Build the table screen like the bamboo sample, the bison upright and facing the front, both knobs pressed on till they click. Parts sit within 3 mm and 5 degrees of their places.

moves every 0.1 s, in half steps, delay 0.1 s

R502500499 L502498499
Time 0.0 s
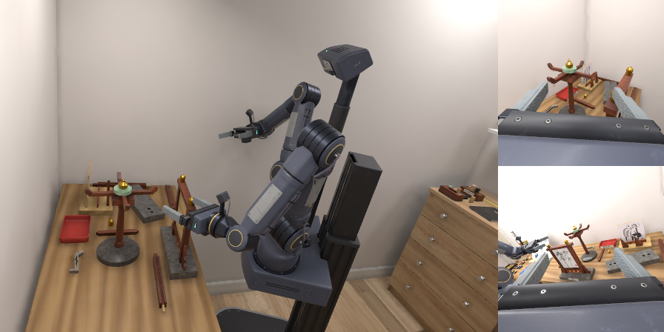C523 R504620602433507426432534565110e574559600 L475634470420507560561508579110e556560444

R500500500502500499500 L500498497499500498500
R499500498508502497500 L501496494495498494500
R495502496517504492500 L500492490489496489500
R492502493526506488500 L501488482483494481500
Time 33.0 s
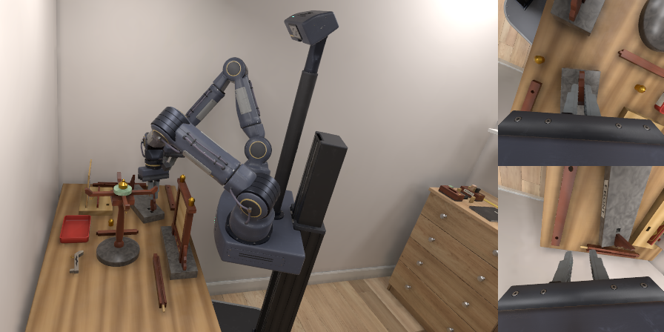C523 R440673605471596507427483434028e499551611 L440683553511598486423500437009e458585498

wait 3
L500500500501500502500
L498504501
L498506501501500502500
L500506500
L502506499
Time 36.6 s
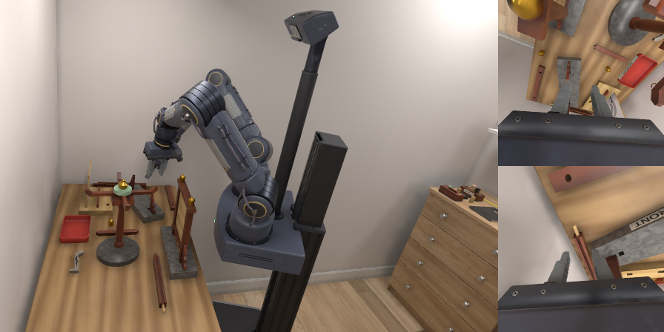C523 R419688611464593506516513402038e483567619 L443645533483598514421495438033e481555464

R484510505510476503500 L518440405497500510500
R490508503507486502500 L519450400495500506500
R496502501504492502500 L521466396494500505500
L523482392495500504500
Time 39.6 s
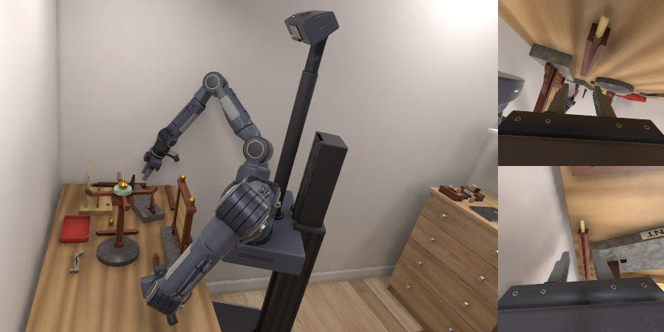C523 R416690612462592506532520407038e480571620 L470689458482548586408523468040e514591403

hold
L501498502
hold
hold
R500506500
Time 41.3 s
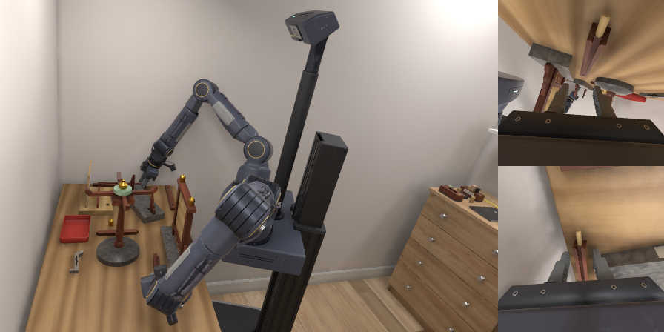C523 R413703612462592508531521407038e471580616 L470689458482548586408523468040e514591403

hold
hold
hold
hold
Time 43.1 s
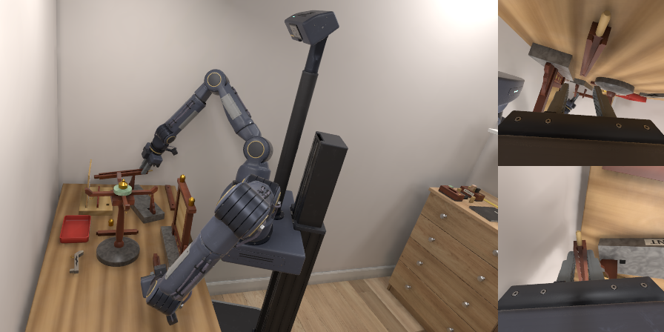C523 R413683612460591514553535423019e481568618 L470689458482548586408523468040e514591403

R502436496529458495500
R502438496529458495500
R501438494528456494500
R501438494528456494500
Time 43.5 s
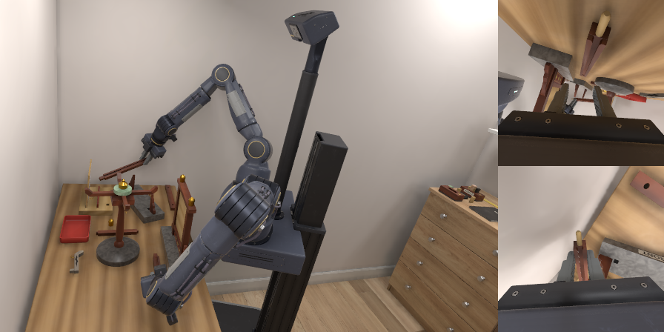C523 R413669611458589520577546455019e489560616 L470689458482548586408523468040e514591403

R501438492528456494500
R503440490528458494500
R503440488530460492500
R502442486532462493500
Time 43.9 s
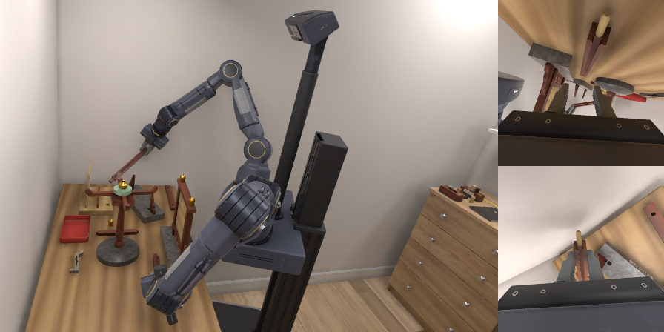C523 R414658609456586524587548486019e494556615 L470689458482548586408523468040e514591403

R501446482535464496500
R502450476536466498500
R501456472539468498500
R502466466542470496500
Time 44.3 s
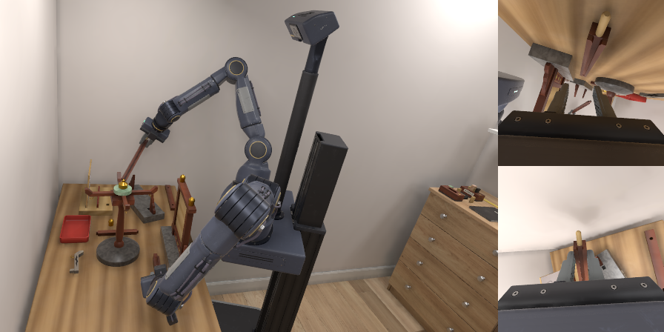C523 R414647605452581534588544521019e498552611 L470689458482548586408523468040e514591403

R502480463546474498500e475504471
R502488463546478500500e464510467
R500494464546482500500
R502496466548486501500
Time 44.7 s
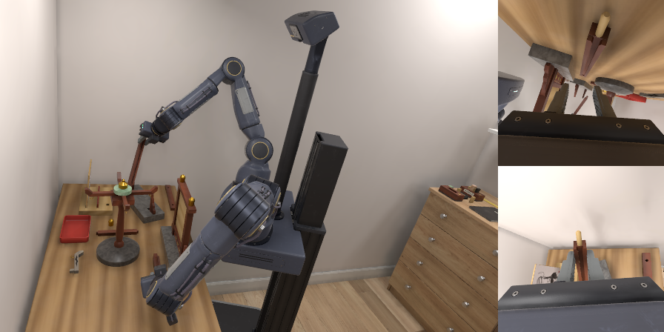C523 R413643597445568549582531549019e494552605 L470689458482548586408523468040e514591403

R500496467550490499500
R501494469551492501500
R501496474546496500500
R503500480538498501500
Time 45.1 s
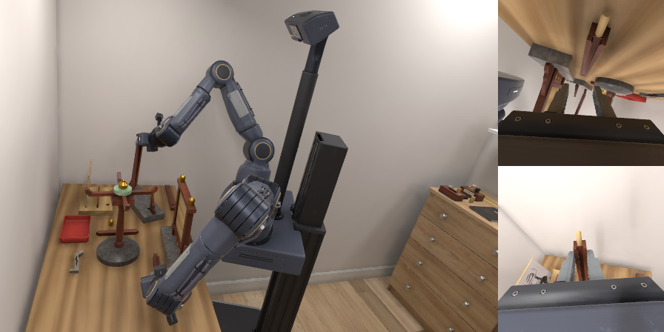C523 R413642589441544567578509562019e481557589 L470689458482548586408523468040e514591403

R502508486528498501500
R504514492518498501500
R503516498
R501512502
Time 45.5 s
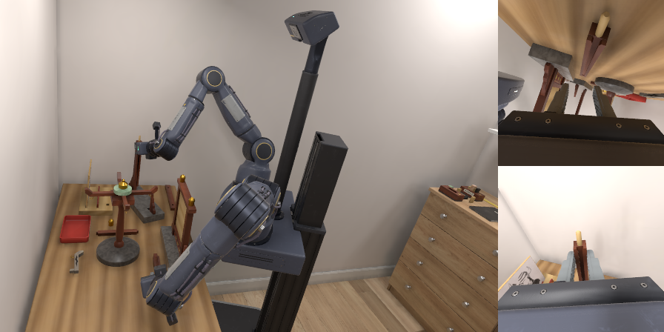C523 R413644587440534573577500564019e476561583 L470689458482548586408523468040e514591403

R502506503
hold
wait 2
R501500502
R500500503500502500500
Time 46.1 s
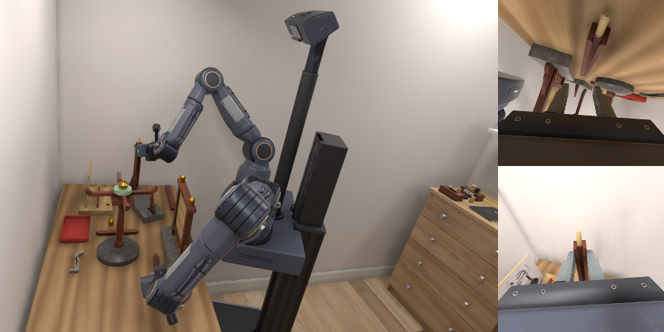C523 R413645587440534573577500564019e475562582 L470689458482548586408523468040e514591403

R496500505
R496500508
R496502508
R498504507
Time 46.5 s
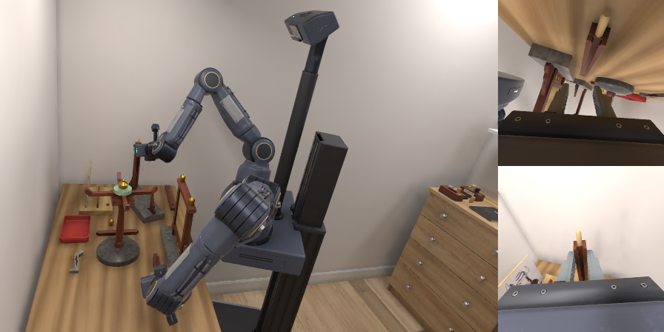C523 R412646587441534573578500563019e475563582 L470689458482548586408523468040e514591403

R500504503
R501504502
R501506502
R502508503500500500500
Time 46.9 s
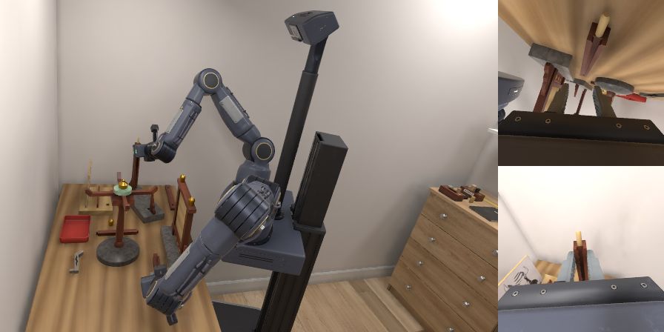C523 R412647588441534573578500563019e474563582 L470689458482548586408523468040e514591403

R501510502
R503508500
R503508500
R504508502
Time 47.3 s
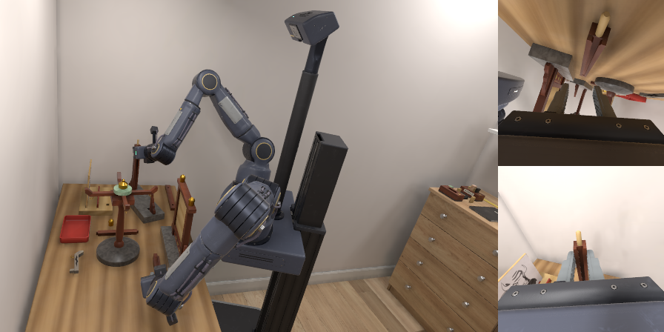C523 R412649588441534573578499563019e473565581 L470689458482548586408523468040e514591403

R502510503
R502510503
R501510502
R501506502
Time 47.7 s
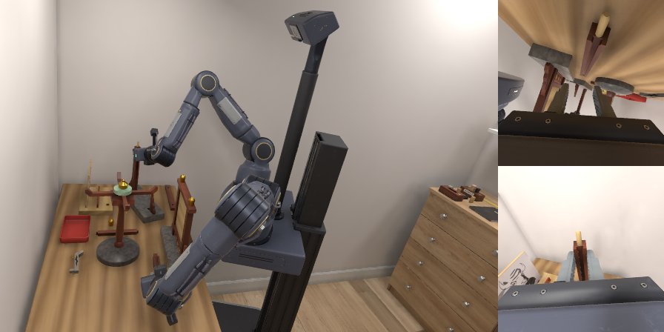C523 R412651588441534573578499563019e472566580 L470689458482548586408523468040e514591403

R501504502
hold
hold
L499502506497500500500
R501502502 L499508511
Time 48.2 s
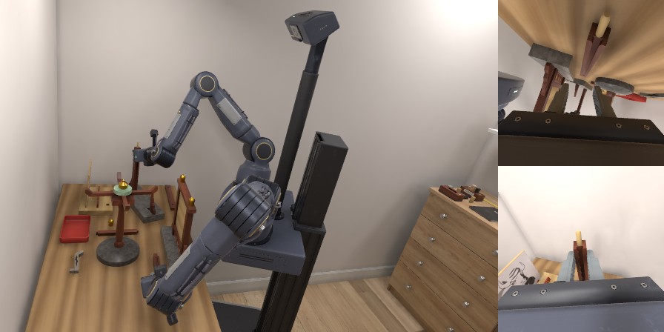C523 R412652588441533573578499563019e471567580 L470689458482548586408523468040e514591403

L498520517496502498500
R501500502 L496530521
L495536524497502500500
R503500500500500500521 L497536525
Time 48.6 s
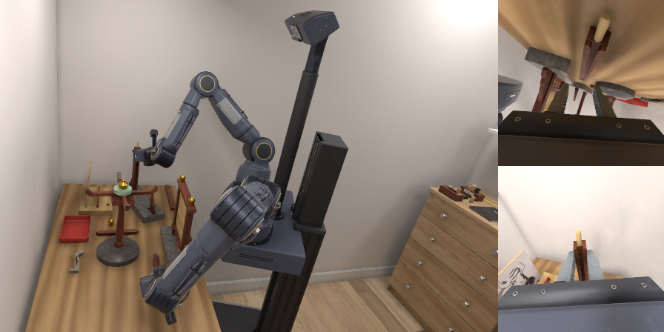C523 R412652588441534573578499563019e471567580 L469694461483550585408523468040e511595402

L499532521
L499524516
R506494498 L500514510
R511488491 L500508507497500500460
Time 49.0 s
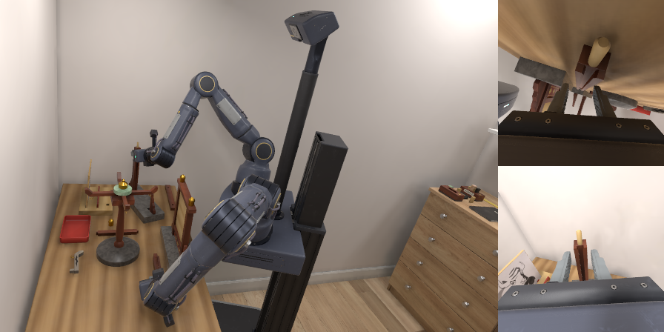C523 R412652588441533573578499563040e471567580 L468700465484550585408523469040e509600401

R520480480
R528474474497500500500 L501500502500500500500
R533470474490498497500 L503498500
R537470482482498493500
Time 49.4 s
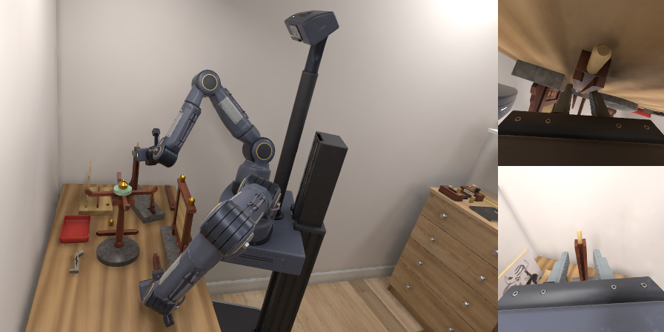C523 R416648583441535573577500563040e475562579 L468701465484551585408523469021e509601401

R539476498470498488500e552454558
R540478510461496485500
R543480520454496482500
R545480523454498482500
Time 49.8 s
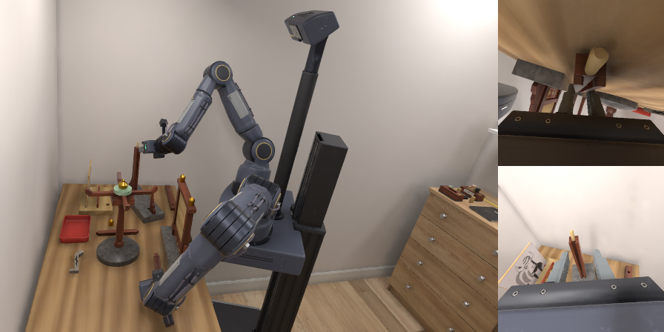C523 R424643583443555561576507564040e489552594 L468701465484550585408523469019e509601401

R552476528453502481500
R560470532453506481500
R569464538455508481500
R574458544457512483500
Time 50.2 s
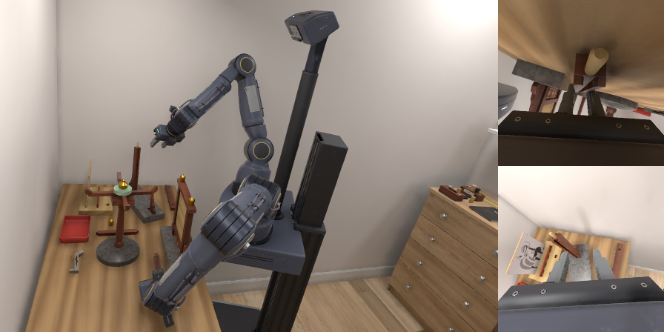C523 R435638589454579539579518558040e514544608 L468701465484550585408523469019e509601401

R579454548459516483500
R582452548462518484500
R577456544468518484500
R568462539471516485500
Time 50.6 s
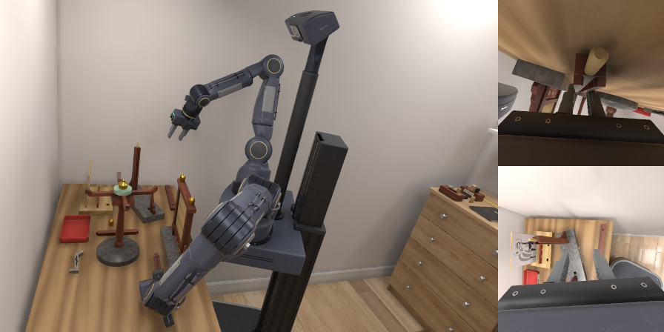C523 R449629597465591521586522546040e535541609 L468701465484550585408523469019e509601401

R550472529477512487500
R531482517486506491500
hold
R505498504
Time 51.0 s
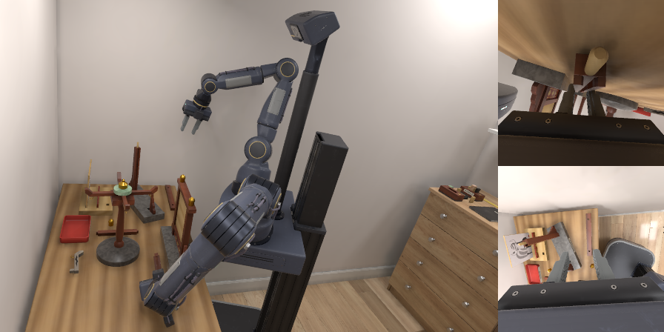C523 R459623603474596508591522534040e548541607 L468701465484550585408523468019e509601401

hold
hold
hold
L501494502
L501484502
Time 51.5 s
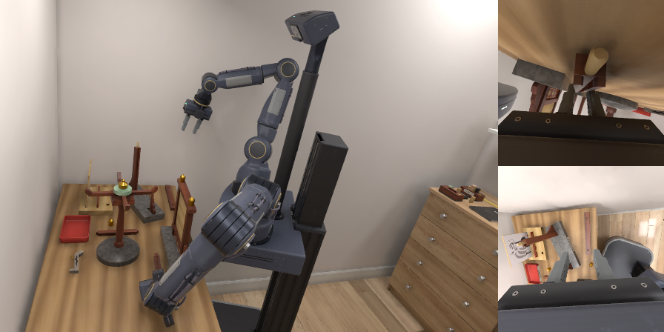C523 R460623603475596508592521534040e548541607 L468701465484551585408523468019e509601401

L501466502
L502448499
L500428493
L497414490
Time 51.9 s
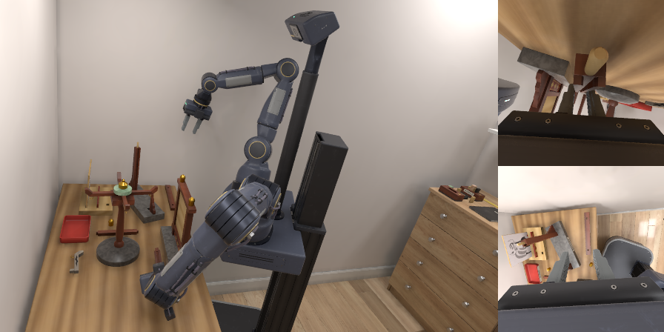C523 R460623603475596508592521534040e548541607 L468692465484551584408523468019e511592403

L493400485
L494394482
L492390483
L492388486
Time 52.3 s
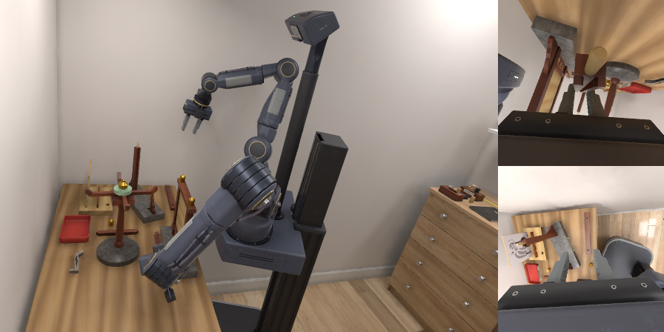C523 R460623603475596508592521534040e548541607 L466670461484551584408523468019e516573412

L488390491
L485390497
L484388505
L481390515
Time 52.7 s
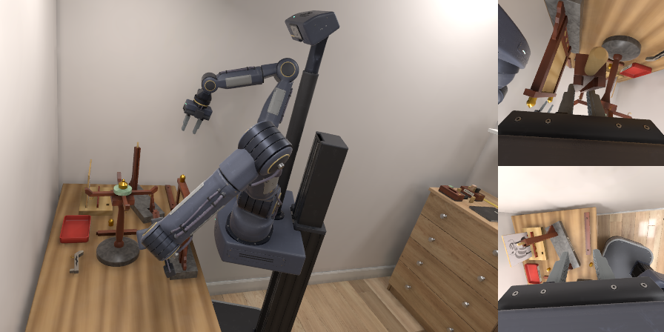C523 R460623603475596508592521534040e548541607 L464651460484551584408523468019e520561421

L478398530
L474406542
L472418559
L468432573
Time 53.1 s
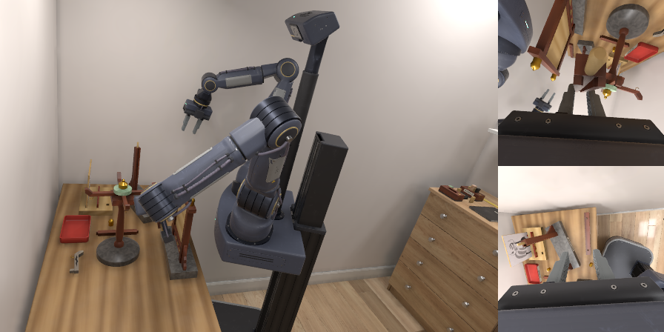C523 R460623603475596508592521534040e548541607 L459630466484551584408523468019e524550434

L468452587
L467468596
L469486602498498501500
L468500603493498500500
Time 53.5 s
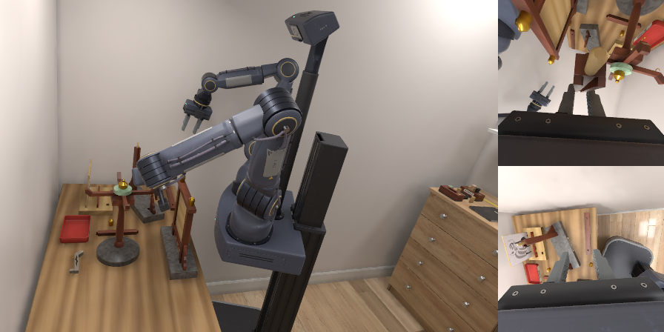C523 R460623604475596508592521534040e548541607 L452621485484551584408523469019e525546440

L470514599483496498500
L473524593473494498500
L478530580462492496500
R503498500 L483532566454490495500
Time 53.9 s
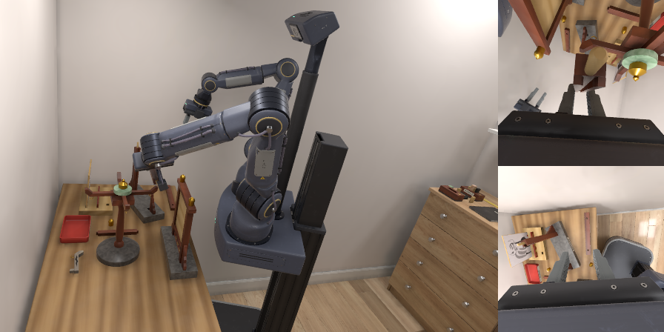C523 R460623604475596508592521534040e548541607 L446625505483563576409520463019e520547440

L483528553450488498500
L486526544452486499500
L486524541453486498500
L485526547455486497500
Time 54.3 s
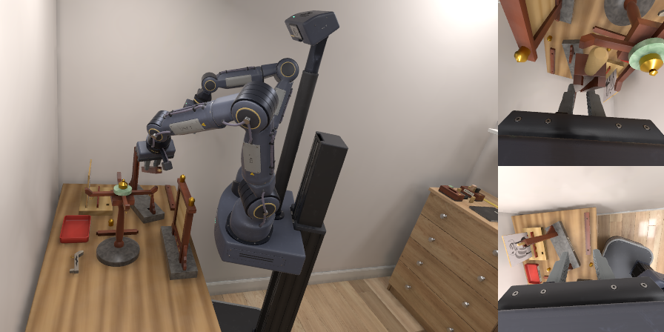C523 R460623604475596508592521534040e548541607 L441632516480587545414506450019e509546448

L483532556462486499500
L482538569466486501500
L482544582474488499500
L484548591481490495500
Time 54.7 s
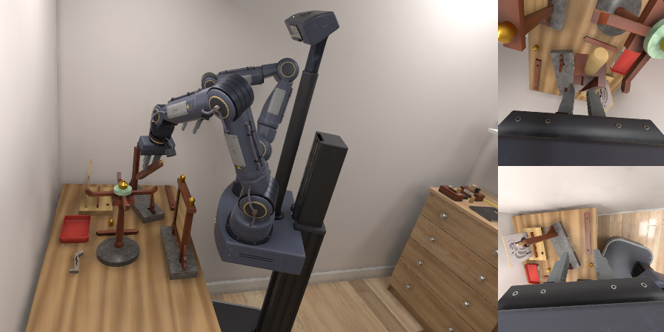C523 R460623604475596508592521534040e548541607 L438638528478595522418494443019e498547458

L485552589485494487500
L489550584485496481500
L491550577479496473500
L495542562472494471500
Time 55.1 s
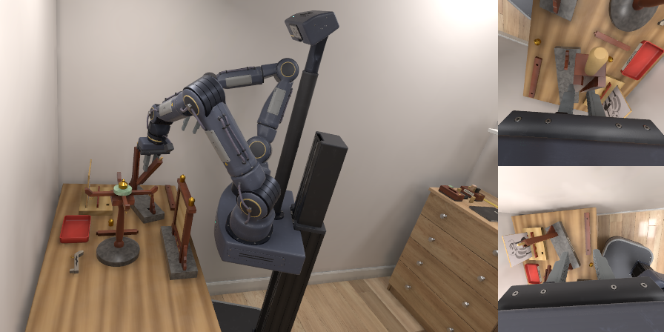C523 R460623604475596508592521534040e548541607 L434650548490599507420497440019e477557484

L499536551467496467500
L502530539464496467500
L503524530463498468500
L503520523462498471500
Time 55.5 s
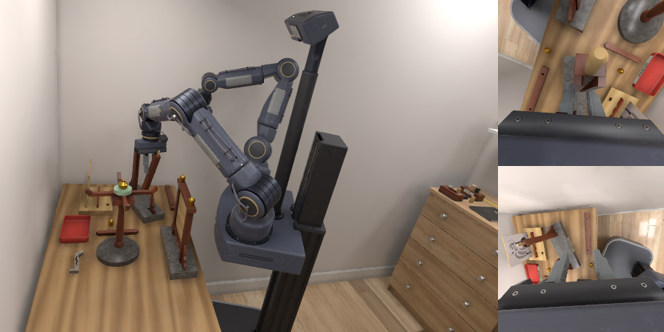C523 R460623604475596508592521534040e549541607 L434657557514597482422500438019e467574506

L502520519464498472500
L504522515469498476500
L503524508479500483500
L502524503488500491500
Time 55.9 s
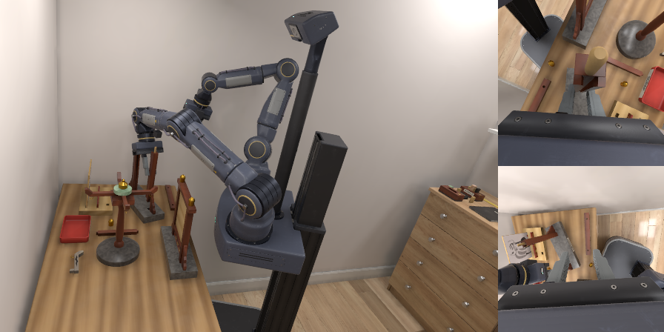C523 R460623604475596508592521534040e549541607 L434662561530588463422500437019e465591521

L502520499495500496500
L502514499497500500500
hold
hold
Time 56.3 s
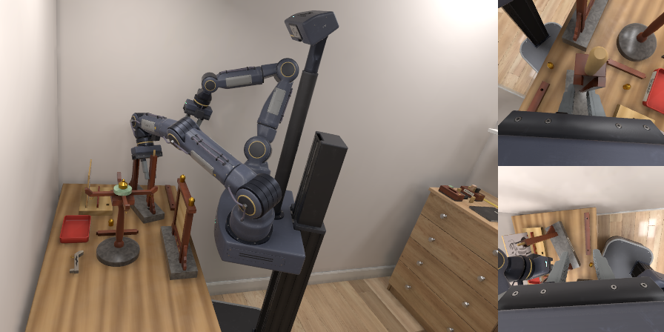C523 R460623604475596508592521534040e549541607 L434666561532585460422500437019e465599526

hold
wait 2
L504498495
L502498493
hold
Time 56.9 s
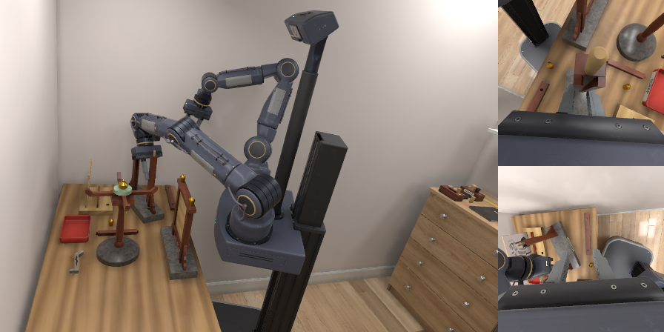C523 R460623604475596508592521534040e549541607 L434666561532586459422499437019e465599526

hold
hold
L503500498
L505502496
L504502495
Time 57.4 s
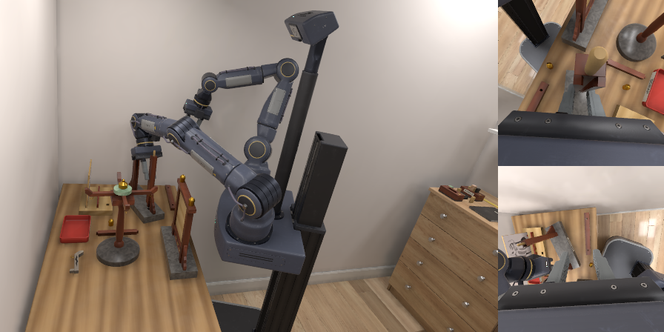C523 R460623604475596508592521534040e549541607 L434666560532586460422499437019e465599526

L505504494
L505506494503500500500
L505506494
L504504495
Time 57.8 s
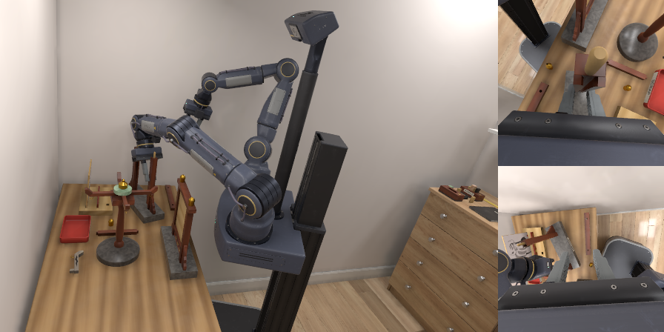C523 R460623604475596508592521534040e549541607 L435667560532586460422500437019e465598525

L503506498
L503508498
L503512498
L503498498
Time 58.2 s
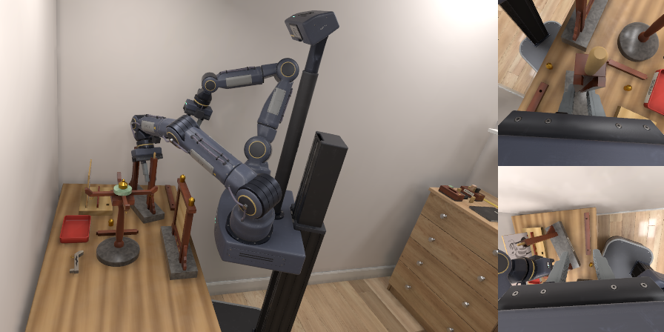C523 R460623604475596508592521534040e548541607 L435667560532586460422500437019e465597524

hold
hold
hold
hold
hold
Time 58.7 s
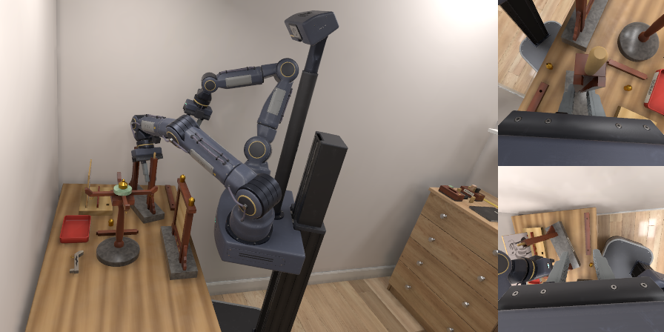C523 R460623604475596508592521534040e549541607 L435667559532586461422500437019e465597524

hold
L502496496
hold
L502494499
L502496499
hold
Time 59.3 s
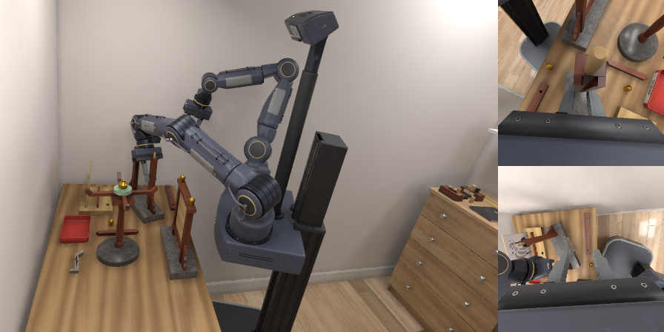C523 R460623604475596508592521534040e549541607 L435667559532586461422500437019e465597524

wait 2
L503500498498500501500
L503504498
L503506498
L502504499
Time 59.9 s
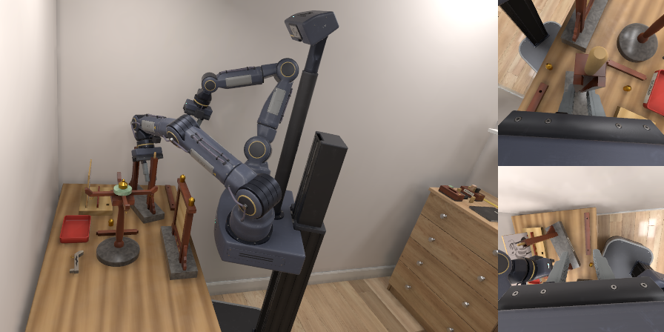C523 R460623604475596508592521534040e549541607 L435667559532586460422499437019e465597524

L502504499500500500500
L502506499
L502508499
L502508499
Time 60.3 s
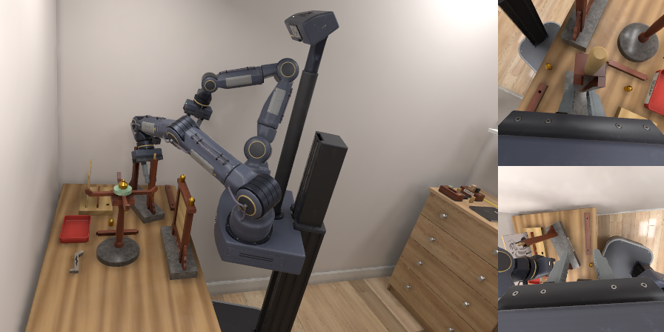C523 R460623604475596508592521534040e549541607 L435669559532586459422499437019e465598525

L502508499
L500508497
L500510497
L502510499
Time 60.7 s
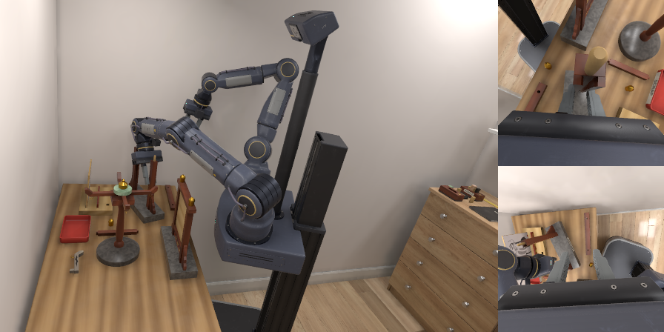C523 R460623604475596508592521534040e549541607 L435671559532586459422499437019e464599525

L503508498
L503506498
L502506499
L502506499
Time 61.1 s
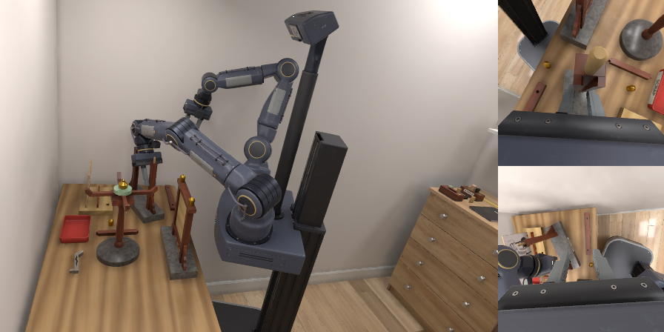C523 R460623604475596508592521534040e549541607 L435672559532586460422499437019e464600525

L502498499
hold
hold
hold
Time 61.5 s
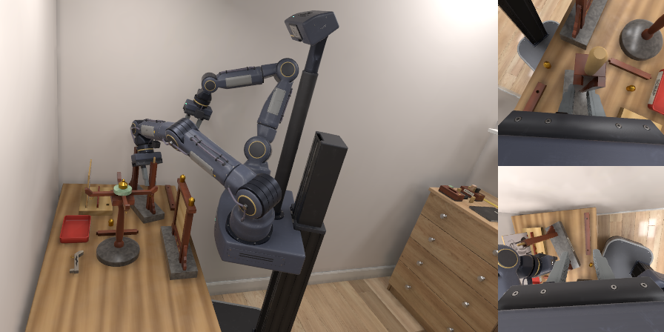C523 R460623604475596508592521534040e548541607 L435672559532586459422499437019e464600525

hold
hold
L502498499500500500521
hold
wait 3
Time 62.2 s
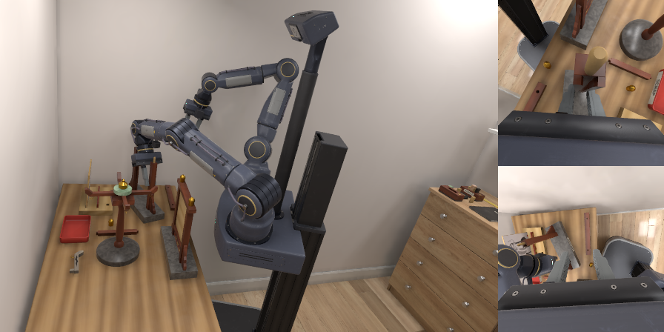C523 R460623604475596508592521534040e549541607 L435672559532585459422499437019e464600525

hold
hold
hold
hold
